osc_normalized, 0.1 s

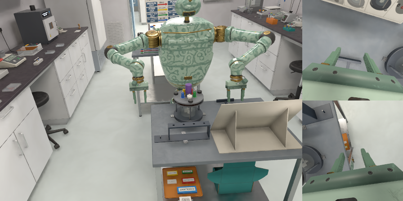R 480 -349 146, 20 0 -98, 0 -100 -1, 50. L 484 230 109, 20 1 -98, -1 -100 -1, 70. Base. Camera 1685 -284 821, -87 0 -49, 4 100 -7

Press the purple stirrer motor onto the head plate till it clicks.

done
